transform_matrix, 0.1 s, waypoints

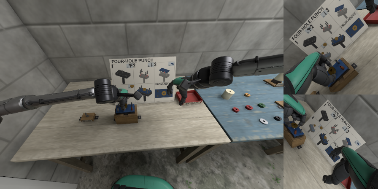R 473 -128 181, 1 0 -100, 88 48 0, 65, tips 15 7 124, 24 87 125, 6 87 125, -10 40 66, -21 39 60. L 448 124 125, 0 0 -100, -100 2 0, 11, tips 15 -28 124, 15 -65 125, 7 -44 70, -10 -40 62, -21 -40 56. Base. Head 5 37. Camera 142 7 516, 71 6 -70, 8 -100 -1
right matrix: -0.481 0.877 0.006 0.473 0.877 0.481 -0.003 -0.128 -0.005 0.004 -1.000 0.181; gripper: 0.065; thumb: 0.015 0.007 0.124; index: 0.024 0.087 0.125; middle: 0.006 0.087 0.125; ring: -0.010 0.040 0.066; little: -0.021 0.039 0.060
left matrix: -0.025 -1.000 -0.004 0.448 -1.000 0.025 0.003 0.124 -0.003 0.004 -1.000 0.125; gripper: 0.011; thumb: 0.015 -0.028 0.124; index: 0.015 -0.065 0.125; middle: 0.007 -0.044 0.070; ring: -0.010 -0.040 0.062; little: -0.021 -0.040 0.056
base: 0.000 0.000 0.000
head: 0.079 0.649

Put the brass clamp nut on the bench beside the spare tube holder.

right matrix: -0.475 0.880 0.012 0.472 0.880 0.475 0.003 -0.128 -0.003 0.012 -1.000 0.181; gripper: 0.066; index: 0.024 0.088 0.125
left matrix: -0.019 -1.000 0.005 0.448 -1.000 0.019 0.004 0.124 -0.004 -0.005 -1.000 0.134; gripper: 0.000; thumb: 0.017 -0.046 0.119; index: 0.018 -0.047 0.120; middle: 0.007 -0.044 0.067; ring: -0.010 -0.040 0.059; little: -0.021 -0.040 0.054
head: 0.072 0.650
